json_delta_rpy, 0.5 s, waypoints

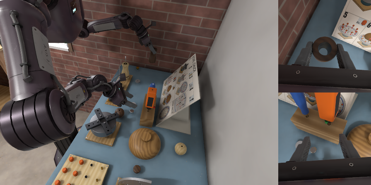R 356 -148 158, 73 15 -67, 20 -98 0, 59. L 523 240 237, 62 0 -79, 0 -100 0, 47. Base. Camera 296 -651 680, 13 73 -67, 99 -11 8

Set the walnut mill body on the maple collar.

{"right": {"position": {"x": 0.3, "y": 0.6, "z": 0.1}}, "left": {"position": {"x": 0.1, "y": 0.7, "z": 0.0}, "rotation": {"roll": 0.0, "pitch": -0.1, "yaw": 0.0}, "grip": 0.38}, "base": {"forward": -6.1, "left": -10.8, "turn_left": 4.1}}
